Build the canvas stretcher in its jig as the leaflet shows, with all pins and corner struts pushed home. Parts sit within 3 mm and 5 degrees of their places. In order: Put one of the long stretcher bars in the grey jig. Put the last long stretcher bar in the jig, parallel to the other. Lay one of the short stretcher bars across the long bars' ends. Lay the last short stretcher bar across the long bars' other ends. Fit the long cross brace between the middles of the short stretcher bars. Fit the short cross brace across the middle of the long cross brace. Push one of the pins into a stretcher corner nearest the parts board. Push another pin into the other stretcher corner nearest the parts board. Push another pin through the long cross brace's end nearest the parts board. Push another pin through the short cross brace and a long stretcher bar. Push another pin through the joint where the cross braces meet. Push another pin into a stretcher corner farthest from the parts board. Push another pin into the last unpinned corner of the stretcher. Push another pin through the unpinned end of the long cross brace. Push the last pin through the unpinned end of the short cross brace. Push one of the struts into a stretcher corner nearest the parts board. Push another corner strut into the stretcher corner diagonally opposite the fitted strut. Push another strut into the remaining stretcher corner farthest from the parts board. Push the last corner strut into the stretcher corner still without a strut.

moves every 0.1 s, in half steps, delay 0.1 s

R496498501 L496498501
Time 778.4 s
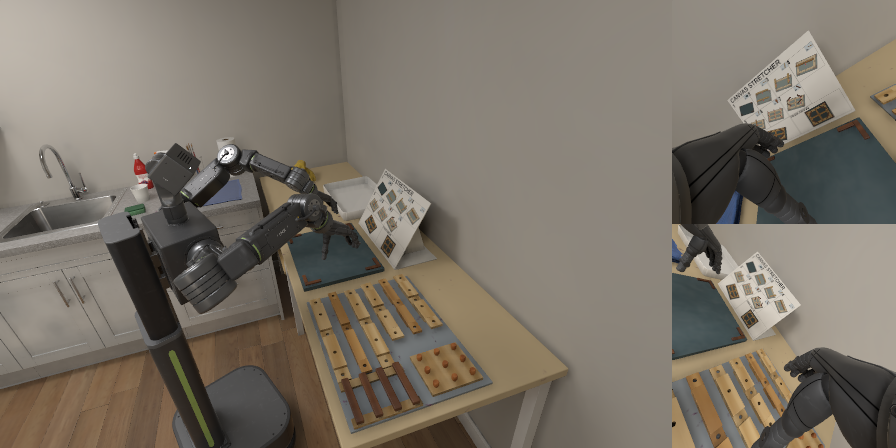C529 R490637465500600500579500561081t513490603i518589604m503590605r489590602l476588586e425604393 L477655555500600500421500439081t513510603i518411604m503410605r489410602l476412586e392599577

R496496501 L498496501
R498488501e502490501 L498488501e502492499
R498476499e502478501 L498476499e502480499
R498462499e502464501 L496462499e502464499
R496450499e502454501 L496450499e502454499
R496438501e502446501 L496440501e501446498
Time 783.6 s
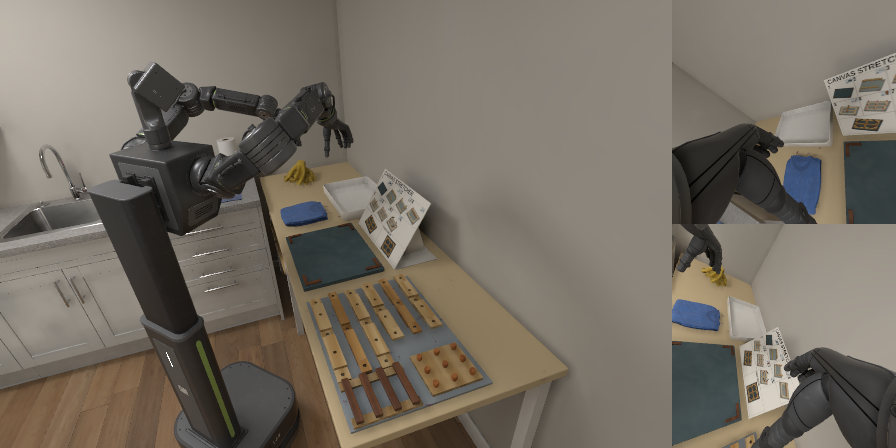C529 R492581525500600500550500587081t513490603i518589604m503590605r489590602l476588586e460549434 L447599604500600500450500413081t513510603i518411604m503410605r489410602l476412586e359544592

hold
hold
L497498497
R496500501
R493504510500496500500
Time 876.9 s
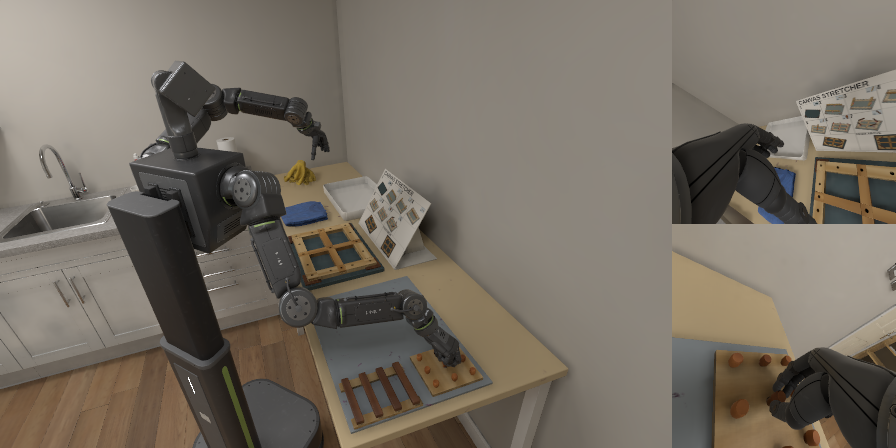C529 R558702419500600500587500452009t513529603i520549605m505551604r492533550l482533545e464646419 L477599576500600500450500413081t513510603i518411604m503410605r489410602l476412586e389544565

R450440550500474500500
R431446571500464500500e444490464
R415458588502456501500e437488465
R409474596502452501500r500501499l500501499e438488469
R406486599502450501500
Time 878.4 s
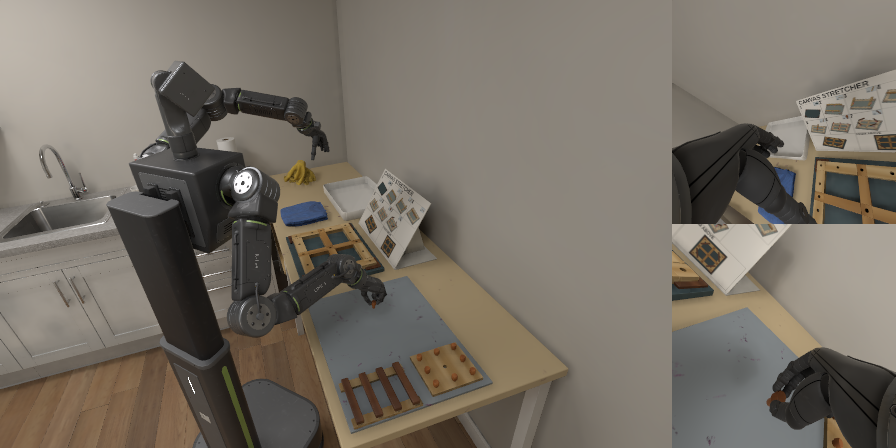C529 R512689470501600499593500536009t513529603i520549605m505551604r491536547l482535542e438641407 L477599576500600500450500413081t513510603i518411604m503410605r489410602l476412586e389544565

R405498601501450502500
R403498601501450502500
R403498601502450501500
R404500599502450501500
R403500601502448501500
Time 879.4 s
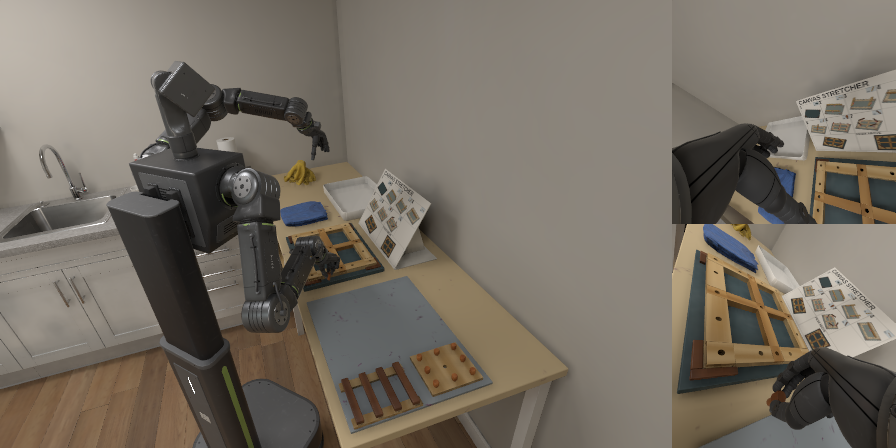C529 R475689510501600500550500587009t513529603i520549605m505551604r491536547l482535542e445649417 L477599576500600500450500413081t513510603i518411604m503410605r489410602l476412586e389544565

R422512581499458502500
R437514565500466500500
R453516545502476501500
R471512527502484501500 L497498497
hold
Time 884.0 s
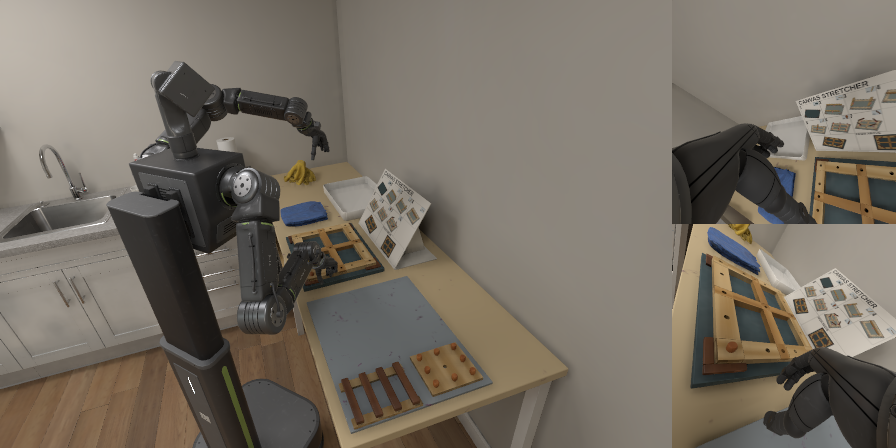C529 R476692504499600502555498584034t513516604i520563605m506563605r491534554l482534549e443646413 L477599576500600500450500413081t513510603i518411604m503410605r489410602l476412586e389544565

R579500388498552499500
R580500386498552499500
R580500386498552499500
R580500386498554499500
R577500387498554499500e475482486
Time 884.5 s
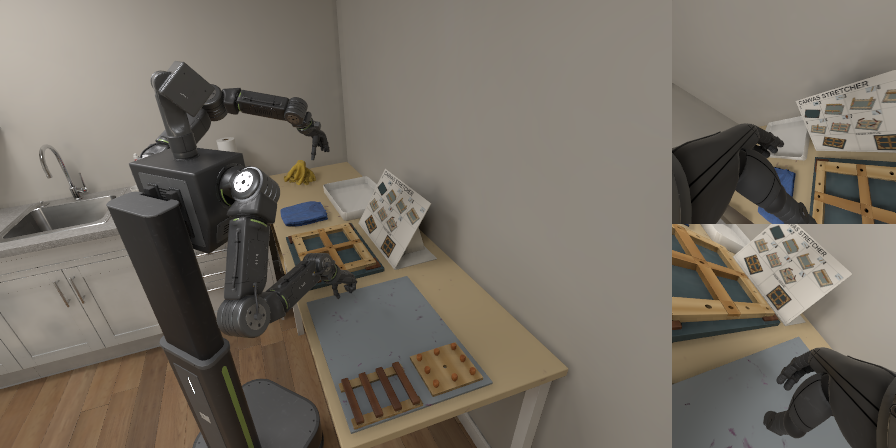C529 R492692482499600502581499559034t513516604i520563605m506563605r491534555l482533549e435638405 L477599576500600500450500413081t513510603i518411604m503410605r489410602l476412586e389544565

R577500387498554499500e488482486
R577500387496554499500e495488490
R580500386496554499500e499494496
R579500388498554499500
R579500388499552498500
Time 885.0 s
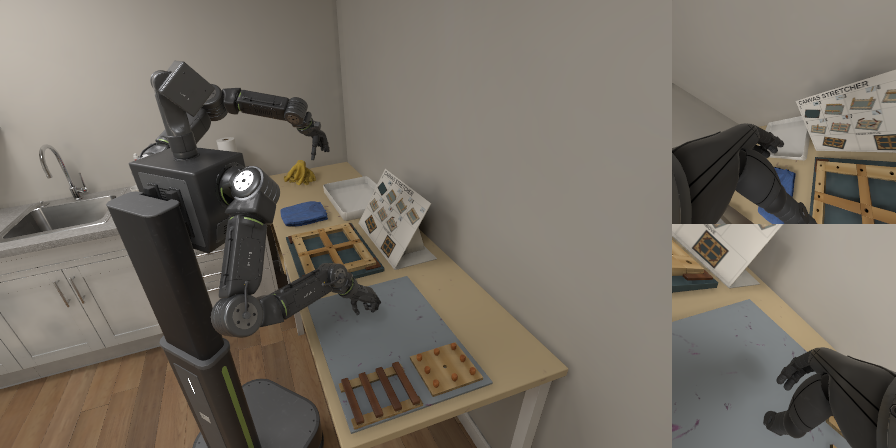C529 R509692460499600501597500526034t513516604i520563605m506563605r491534555l482533549e432635402 L477599576500600500450500414081t513510603i518411604m503410605r489410602l476412586e389544565

R577500387498552499500
R578500385498554499500
R579498388498554499500
R579498388498554499500
R579498388498554499500e547516512
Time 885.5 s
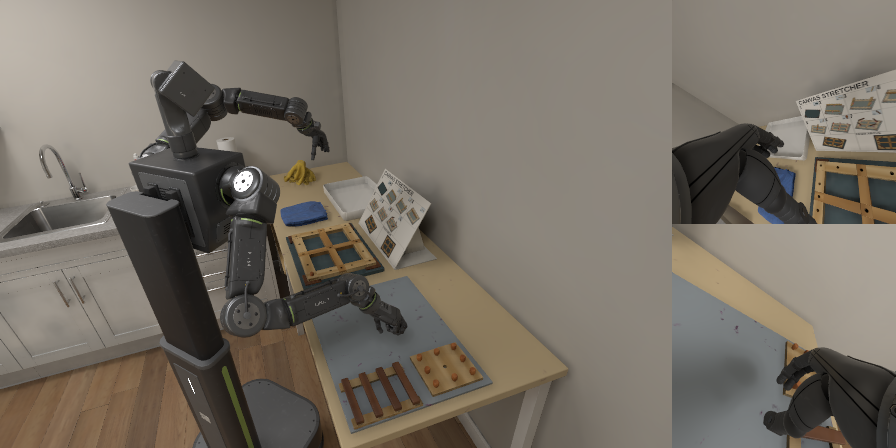C529 R525693438499600501599501490034t513516604i520563605m506563605r491534555l482533549e435637403 L477599576500600500450500414081t513510603i518411604m503410605r489410602l476412586e389544565

R579500388498554499500e553514512
R579504388498552499500
R576510391499552498500
R570514400496548499500
R559518413496542499500
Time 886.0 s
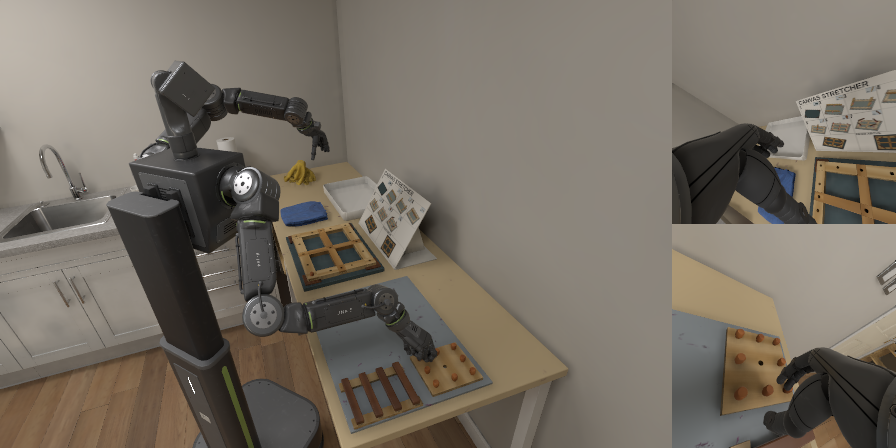C529 R541694415499600501589501455035t513516604i520563605m506563605r491534555l482533549e446639405 L477599576500600500450500414081t513510603i518411604m503410605r489410602l476412586e389544565

R544518436496530499500
R528516456498520499500
R514512475498512499500
hold
hold
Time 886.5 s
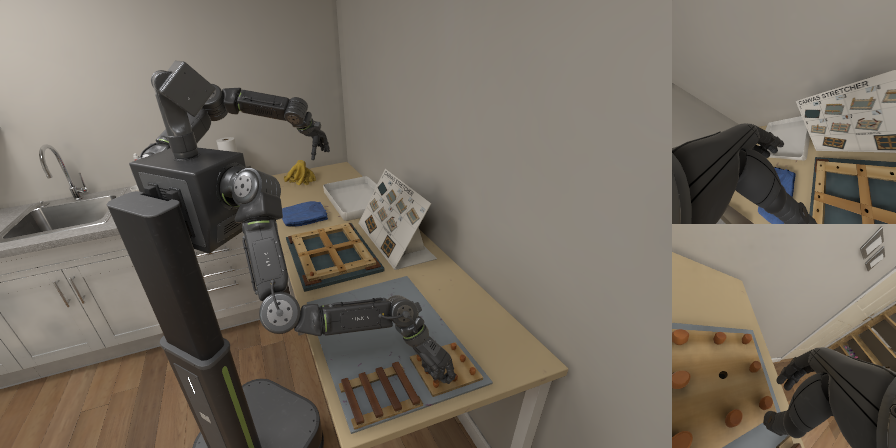C529 R549697405499600500580501440035t513516604i520563605m506563605r491534555l482533549e455641409 L477599576500600500450500414081t513510603i518411604m503410605r489410602l476412586e389544565

hold
hold
R496516499501500498500t500505500i500494500m500495500l501499501
R496532499t500511500i500488500m500489500
R496542499t499506500i500494500m500494500
R498536499t500505499i500497499l500500499
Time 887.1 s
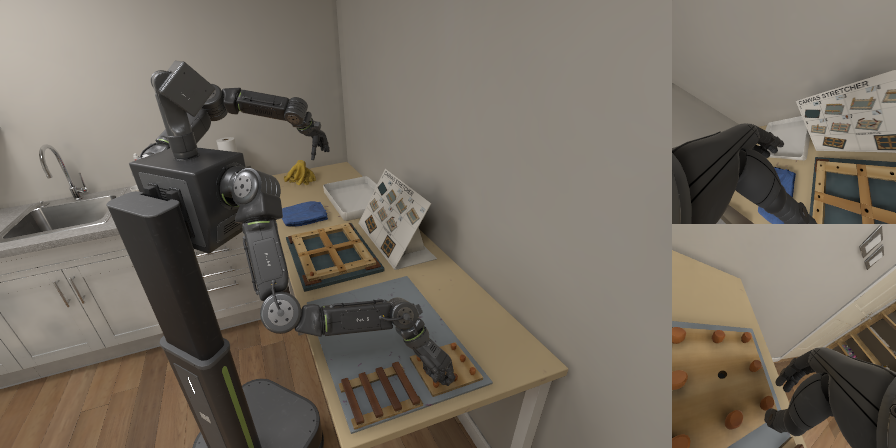C529 R549699404500600500580500439024t513521604i520557606m506558605r491534555l482533550e455642410 L477599576500600500450500413081t513510603i518411604m503410605r489410602l476412586e389544565

R498524499t499500500i500497500m500498500l500501500
Rt500502500m500496500
hold
R496500499t500501500i500498499m500499500
Rt500505499i500497499m499498499r500500499l500500499
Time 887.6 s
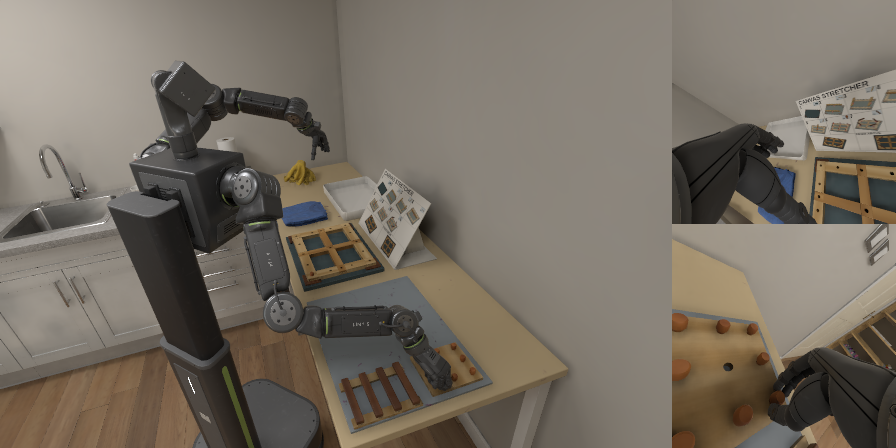C529 R549704404500600500580500439014t513525604i520551606m506552605r491534555l482533550e456643412 L477599576500600500450500414081t513510603i518411604m503410605r489410602l476412586e389544565

Rt500501500i500500499m499500500r500499500l500499500
Rt500503500i500498500m500498500
R498498499t501506498i499496499m500496499r500500498l500500498
Rl501500498
Rt501507498i499496499m500496498r500500497l501501498
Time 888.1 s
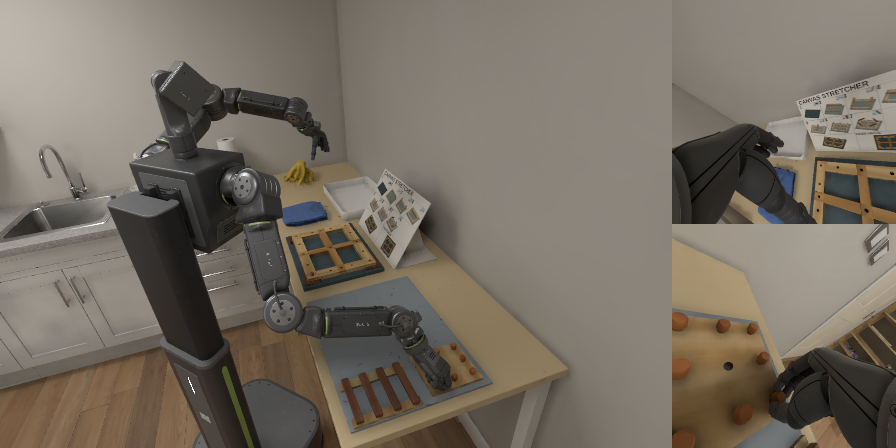C529 R549705404500600500580500439010t513527604i520550605m505551605r491533555l482533549e456643412 L477599576500600500450500413081t513510603i518411604m503410605r489410602l476412586e389544565

R498494499r500500498l501501498
R498486499i500496499r500500498
R498476501t500507498r500500498l500500498
R497464503t500508498m500496499r500500498l500500498
R493452517500494500500i499496499r500500498e493486481
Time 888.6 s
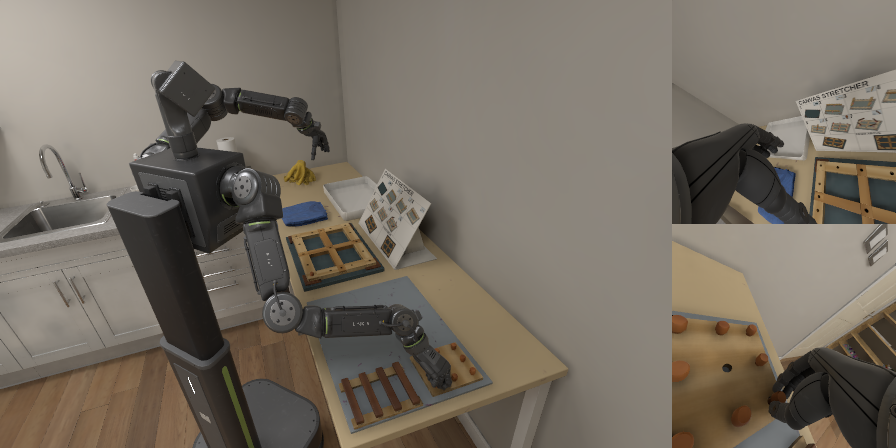C529 R549703404500600500580500439009t513527604i520549605m505550605r492534551l482534546e456643412 L477599576500600500450500413081t513510603i518411604m503410605r489410602l476412586e389544565

R489442538500488500500r500501498l500500498e488484478
R482440568500478500500
R473446596500468500500t500506499i499497499m500497499l500501499
R468458620502462501500t500504499r500501499
R466474634502458501500t500503499i500498499m500498499r500501500l500500501
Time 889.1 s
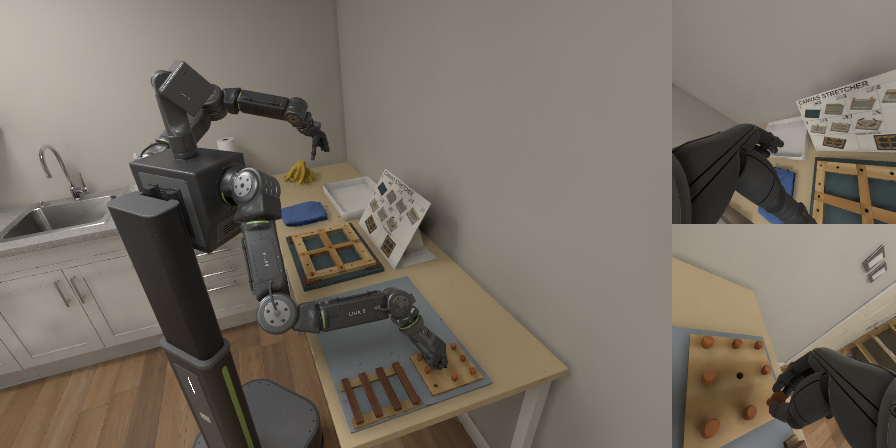C529 R547693413501600500585499448009t513528604i520549605m505551605r492535548l482534544e453641408 L477599576500600500450500413081t513510603i518411604m503410605r489410602l476412586e389544565

R465486640502456501500t500502499i500499499r500500502
R464494642502454501500t500501500m500499500l501499502
R464496642502454501500r500499503l501499502e509508511
R466498642502454501500t501506499i500498500m500497499
R466498642502454501500t501508498r500500499l500501500
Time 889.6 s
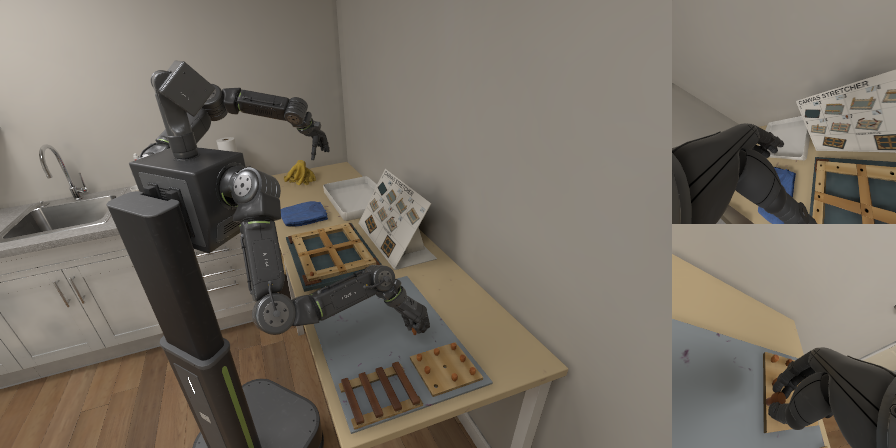C529 R541690438500600500596499472011t512526604i520549605m506551605r492535550l482534545e451642410 L477599576500600500450500413081t513510603i518411604m503410605r489410602l476412586e389544565

R466498642502454501500t501506499
R464498642502456501500t500504499r500501499
R464498642500456500500t500502499m499498499r500500501
R464498642502456501500l500499501
R466498642502454501500t500502500i499499500r500500502l500499502e550514542
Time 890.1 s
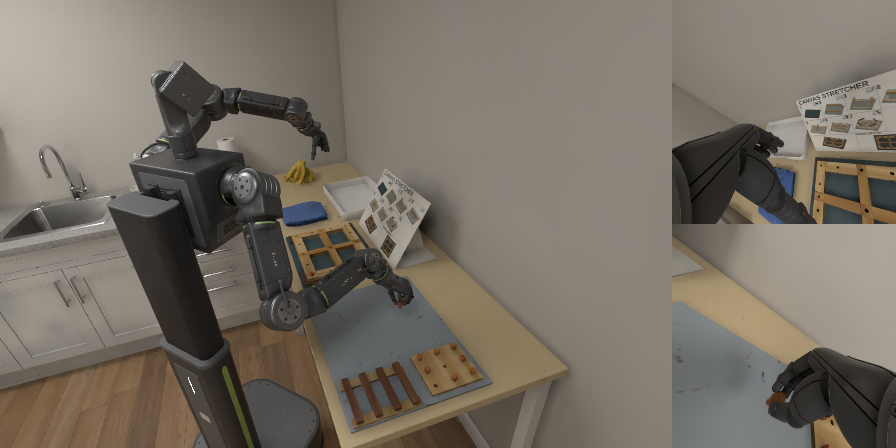C529 R534689469500600500600500506010t513527605i520549605m505550605r492535550l482534545e456645415 L477599576500600500450500413081t513510603i518411604m503410605r489410602l476412586e389544565

R466498642502454501500t500502500r500500502
R466498642502454501500t500502500m500499500
R466498642502454501500l500500501
R466496642502454501500r500499501
R466496642502454499500t500501500
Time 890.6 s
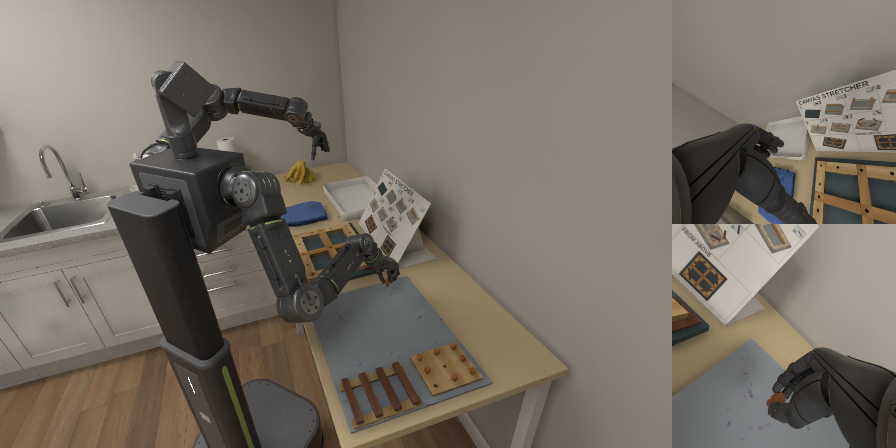C529 R528690497500600500593500536011t512526605i520549606m505550605r492535553l482533548e465649425 L477599576500600500450500413081t513510603i518411604m503410605r489410602l476412586e389544565

R464496642502454499500r500500501l501500501
R464498642502454499500i500499500
R465500640500456500500
R469504631500458500500t500502499
R471510617502464501500
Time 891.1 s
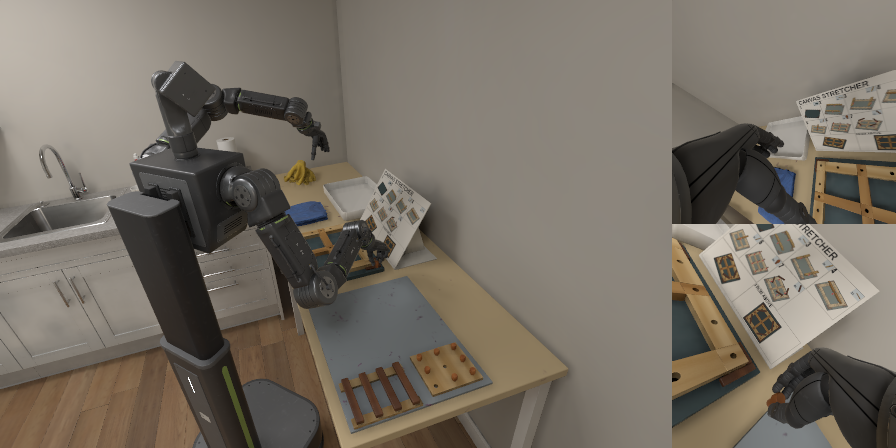C529 R521690526500600500578500563011t512525605i520549606m505550605r492534554l482533549e474651441 L477599576500600500450500413081t513510603i518411604m503410605r489410602l476412586e389544565

R477512591502470501500
R483514564502480501500
R489510538502488499500
hold
hold
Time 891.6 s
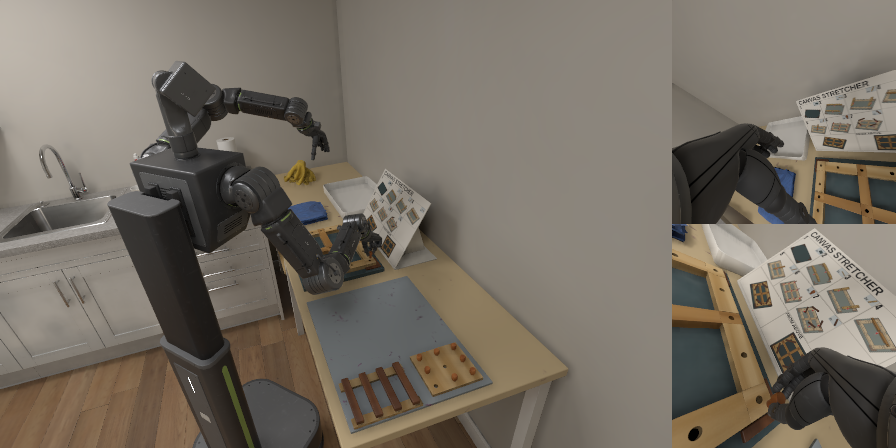C529 R517692544500600500564500577011t512526605i520549606m505550605r492534554l483533549e478651454 L477599576500600500450500413081t513510603i518411604m503410605r489410602l476412586e389544565

R498498501500498500500
hold
hold
hold
R495508503504500499500
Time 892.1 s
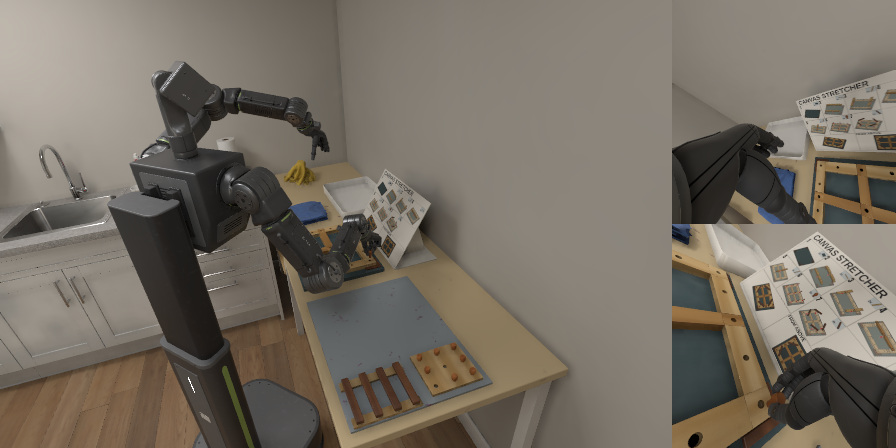C529 R517693545500600500563500578011t512526605i520549606m505550605r492534554l483533549e478651455 L477599576500600500450500413081t513510603i518411604m503410605r489410602l476412586e389544565

R493518504506500500500
R493522504
R495518503
R498512501
R498510501
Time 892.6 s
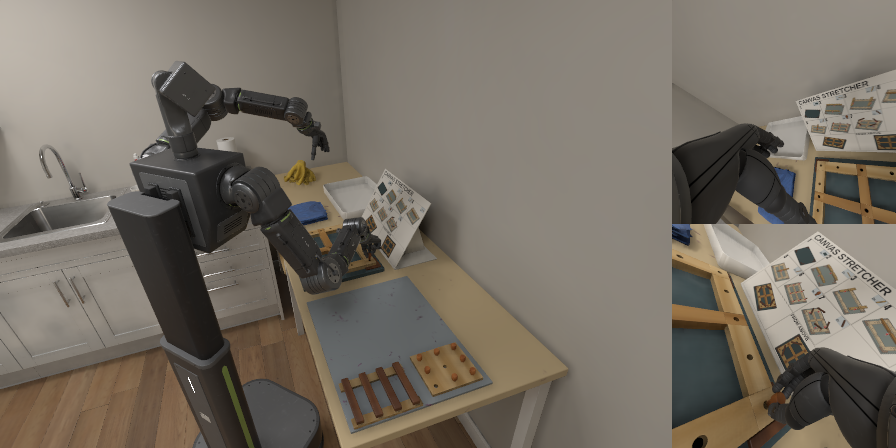C529 R517696545500600502563498578011t512526605i520549606m505550605r492534554l483533549e476652455 L477599576500600500450500413081t513510603i518411604m503410605r489410602l476412586e389544565

R498508499
R498506499
R498504499
hold
hold
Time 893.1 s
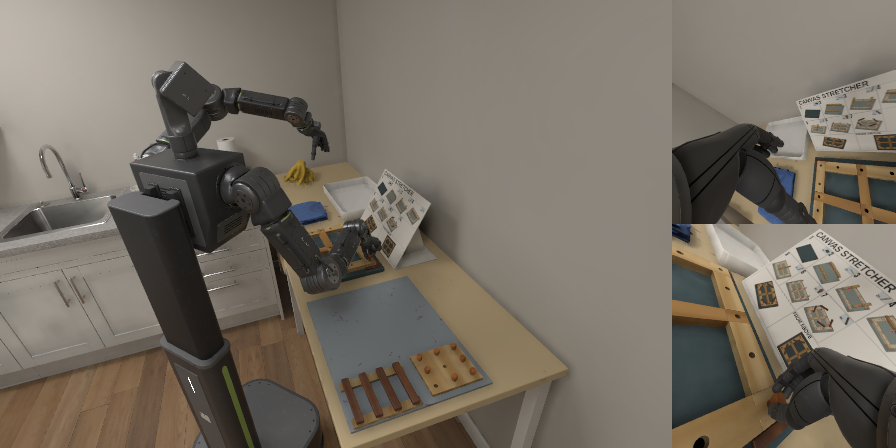C529 R517698546500600503563498578011t512526605i520549606m505550605r492534554l483533549e476652455 L477599576500600500450500413081t513510603i518411604m503410605r489410602l476412586e389544565

hold
R496504499t500504499i500499499r500500501
R496510499t501509498i500497499m500497499r500500499
R496516499t501513496i499495498m500495498r500500498l500500498
R498516499i499494498m500494497
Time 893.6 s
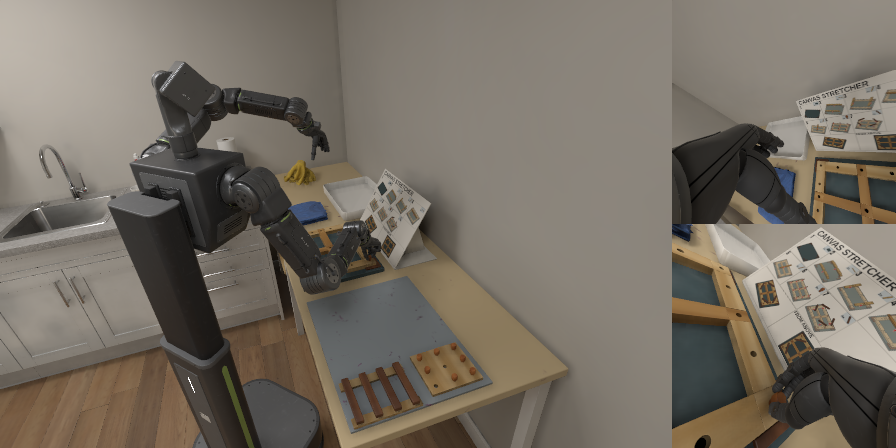C529 R517699546500600503563498577009t513527604i520548605m505550606r492534554l483533549e476652455 L477599576500600500450500413081t513510603i518411604m503410605r489410602l476412586e389544565

R498510499i499493498m500493497r500500498l500500498
Rr500500498l500500498
Rr500500498
Ri498495498r499500498l500500498
hold
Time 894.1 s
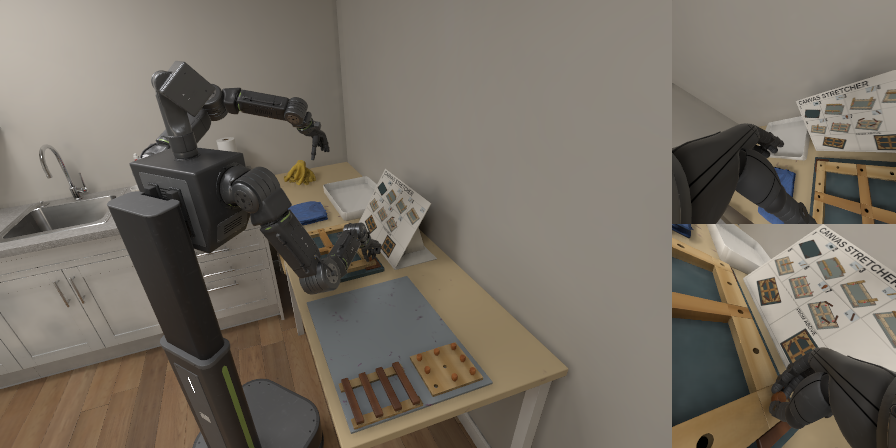C529 R517701546500600503563498578008t513528604i520547605m505550605r492534550l482533546e475652456 L477599576500600500450500413081t513510603i518411604m503410605r489410602l476412586e389544565

Rr500500498l500501498
Rt500505499i500497499m500497499r500500499l500500499
R499498498t501500500i501500500m500499500r500500501l500500501
R501496498t500499500i500501500m500501500
Rt500499500i500502500m500502500
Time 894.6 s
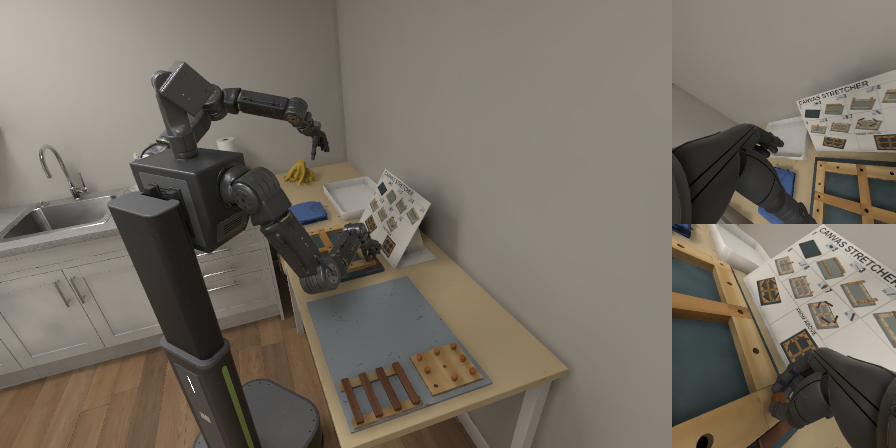C529 R517701545500600503563498578010t513527604i521548605m505550606r492534549l482534545e475652456 L477599576500600500450500413081t513510603i518411604m503410605r489410602l476412586e389544565

R499492498t500498500i500502500m500503500
R499486498t500498500i500502500m500503500
R499476496t500492500i500511500m500508500r500500502l500500501
R500466494500502500500t500490500i500513500m500510500r500500503l501499503
R504460478500508500500t500493500l501499503
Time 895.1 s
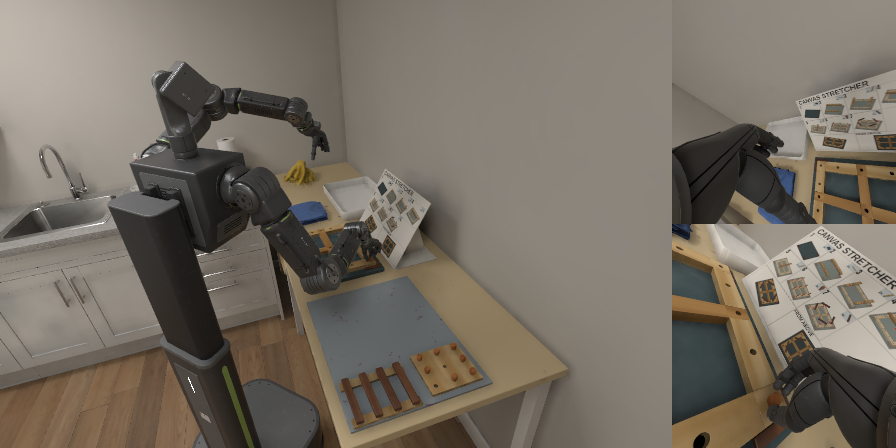C529 R517699545500600503563498577023t513521604i521556606m505557606r492534551l482534546e476652455 L477599576500600500450500414081t513510603i518411604m503410605r489410602l476412586e389544565

R512460452500516500500r500500503l500500503
R524468420500524500500t500499500i499501500l500500502
R532480393499532502500r500500502
R539490376499538502500
R541496368498540501500
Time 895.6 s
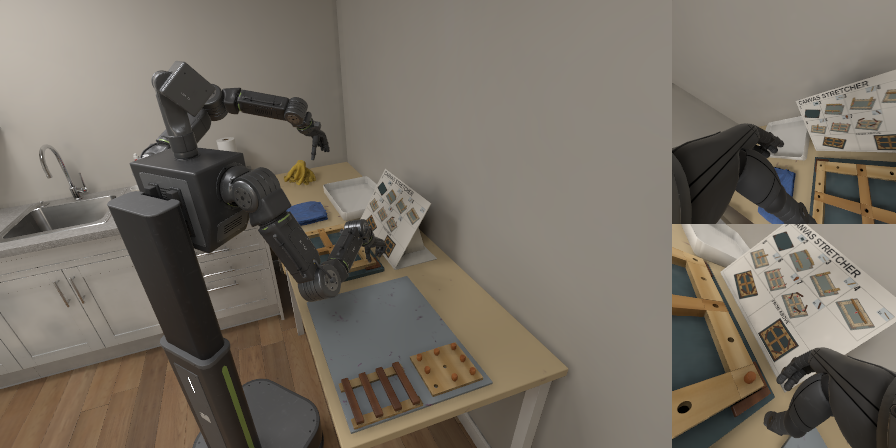C529 R521692532500600503573498568035t513516604i520563606m505563606r492534555l482533550e475651447 L477599576500600500450500414081t513510603i518411604m503410605r489410602l476412586e389544565

R542500364498542499500
R543500363498542499500
R543500363498542499500e474482427
R543500363498542501500e474480432
R543500363498542501500e474482440
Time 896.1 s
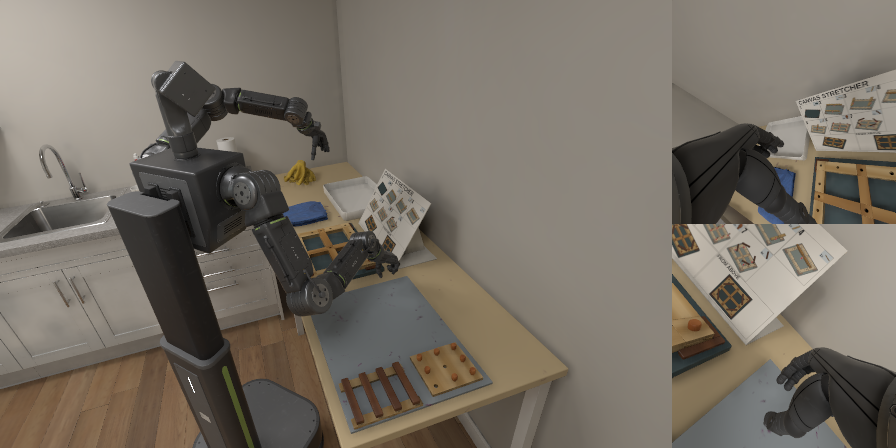C529 R529692508500600503588499547035t513516604i520563606m505563606r492534555l482533550e470649430 L477599576500600500450500413081t513510603i518411604m503410605r489410602l476412586e389544565

R543500363498542499500e472484446
R543500363498542499500
R543500363498544499500
R541500362498544499500
R541500362498542499500
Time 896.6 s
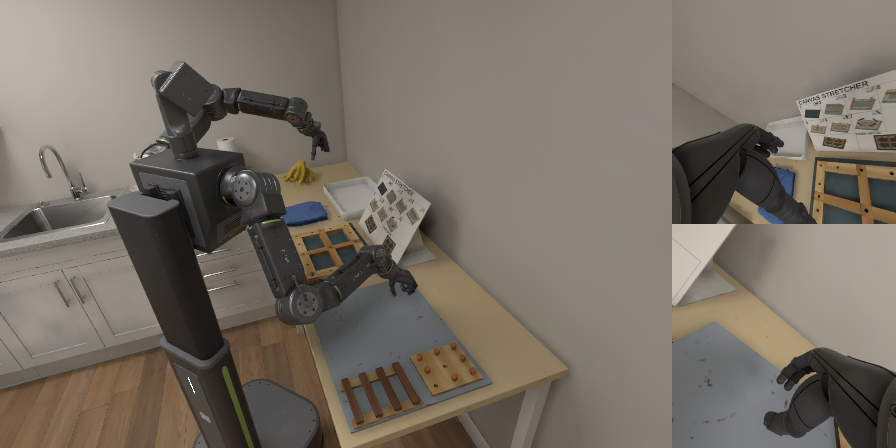C529 R539692481500600502598500520035t513516604i520563606m505563606r492534555l482533550e464646419 L477599576500600500450500413081t513510603i518411604m503410605r489410602l476412586e389544565

R543500363498542499500
R543500363498542499500
R543500363498544499500
R541500362498544499500e501486482
R542500360498542501500
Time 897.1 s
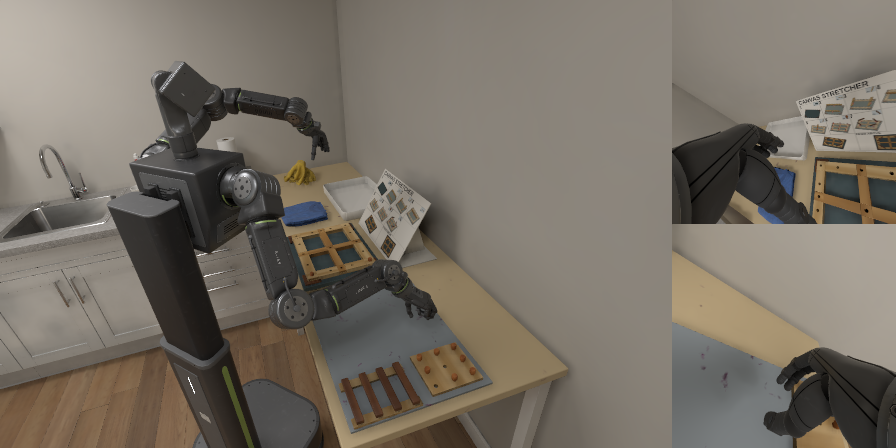C529 R549693451500600502599500488035t513516604i520563606m505563606r492534555l482533550e460643413 L477599576500600500450500413081t513510603i518411604m503410605r489410602l476412586e389544565

R542498360498542499500
R541502362498542499500
R540508366498542499500
R537514375498540499500
R533518389498534499500
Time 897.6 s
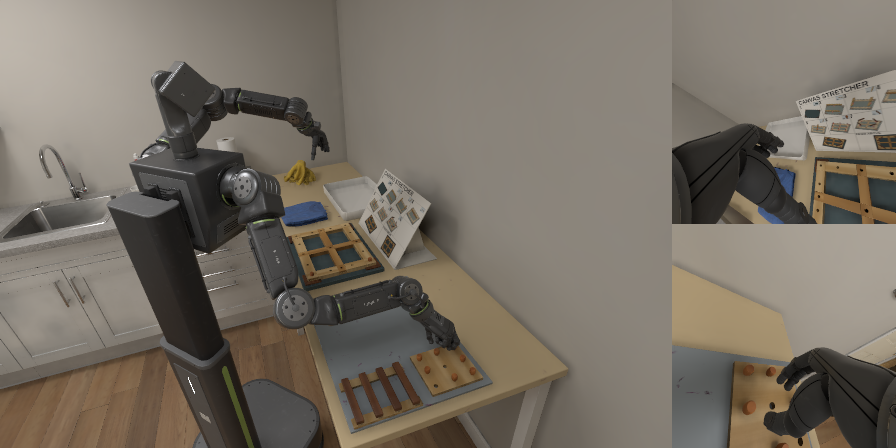C529 R557693423500600501592501460035t513516604i520563606m505563606r492534555l482533550e463640411 L477599576500600500450500413081t513510603i518411604m503410605r489410602l476412586e389544565

R526520414498528499500
R516518440498520499500
R507514462
hold
R500502492
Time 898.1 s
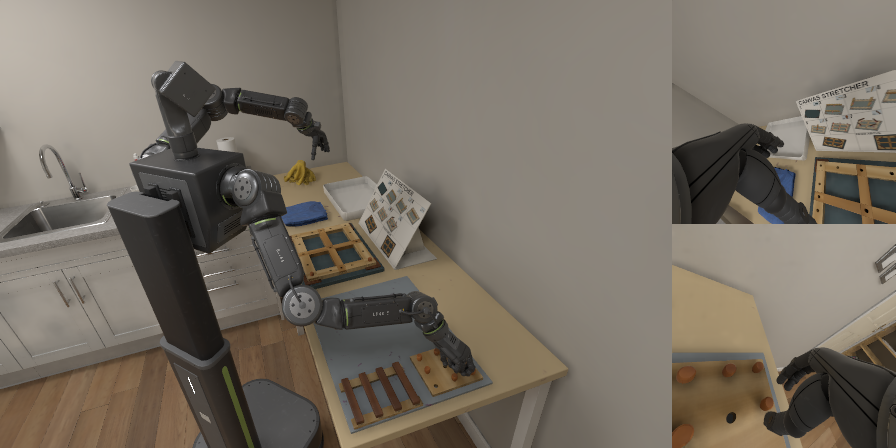C529 R562697409500600501584501446035t513516604i520563606m505563606r492534555l482533550e467640412 L477599576500600500450500414081t513510603i518411604m503410605r489410602l476412586e389544565

R499500498
hold
hold
R496516499t500506500i500494500m500494500
R496532501498500499500t500511500i500488500m500488500
R496540501t500504499i500498499m500498499
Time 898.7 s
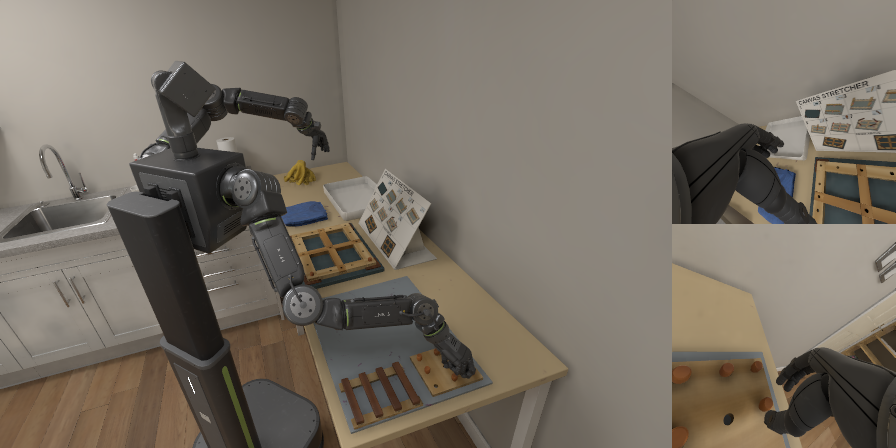C529 R562699408500600500584500446028t513519604i520560606m505560606r492534555l482533550e468640412 L477599576500600500450500413081t513510603i518411604m503410605r489410602l476412586e389544565

R498536501t501508498i500496499m500496498r500500498l500500499
R498524499t500502500i500496500m500496500r500500501l500500501
Ri500497501m500496501r500500501l500500501
Rt499500501i500497500m500497500r500500501
hold
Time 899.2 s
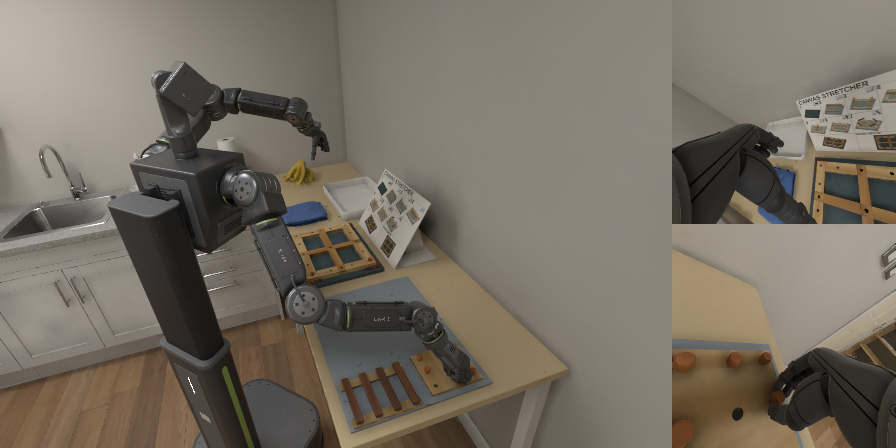C529 R562705408500600500584500446015t513525604i520553606m505553605r492534556l482533550e469641415 L477599576500600500450500414081t513510603i518411604m503410605r489410602l476412586e389544565

Rt500506499i500496499m500497499r500500499l500500499
Rt501500500i500499500m501500500
Rt501504499i500498500m500498500
Rt501508498i499496499m500496499r500500498l501501498
Rt501511497i499495498m499495498
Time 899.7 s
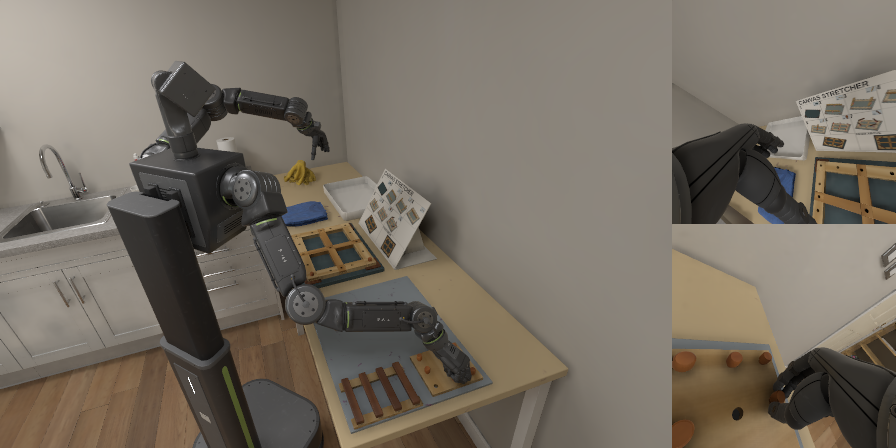C529 R562705408500600500584500446011t513527604i520551605m505551605r492534555l482533549e469641415 L477599576500600500450500413081t513510603i518411604m503410605r489410602l476412586e389544565

Rt500510497i499495498r500500498l501500498
R498494499t500508497r500500498l500500498
R498486499t500507498r500500498
R498476501r500500498l500500498
R495464503t500510497i499495498m500495498r500500498
